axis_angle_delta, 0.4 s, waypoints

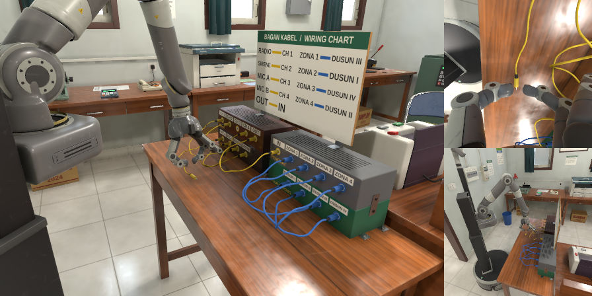R 496 -128 49, -2 -15 -99, 85 -53 7, 16, tips 0 -20 158, 30 124 158, 0 19 160, -30 123 159. Base. Camera -349 -600 494, 86 36 -37, 39 -92 0

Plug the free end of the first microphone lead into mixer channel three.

position: -0.1 -0.1 -4.6; rotation: -0.28 -0.71 0.64 0.9; gripper: 1.6; thumb: 0.0 0.0 0.0; index: 0.0 0.2 -0.1; middle: 0.0 0.0 0.0; ring: 0.0 0.2 -0.2
base: 0.0 0.0 0.0
